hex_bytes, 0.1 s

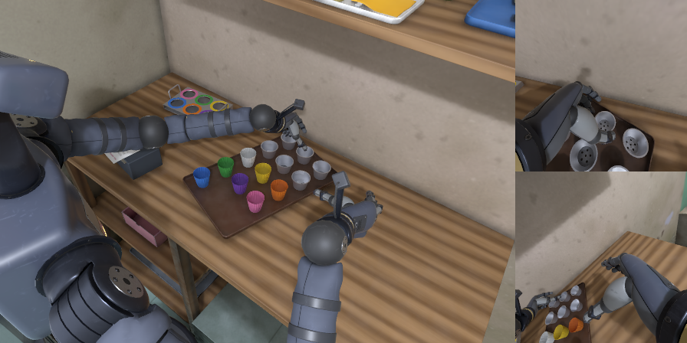R 208 596 517, -11 47 88, 99 14 6, 96, tips 15 -12 123, 21 106 124, 4 106 125, -13 107 122, -28 104 102. L 173 758 895, 60 79 -6, -9 -1 -100, 47, tips 15 -4 124, 15 -89 125, 6 -44 74, -10 -40 66, -21 -39 60. Base. Camera 863, 2 71 70, 100 -3 0

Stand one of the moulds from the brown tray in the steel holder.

8008008008008008000008008008008008008008008008008008008008008008008017ED8278078067F97F7800800800800800800800800800800800800800800800800800800
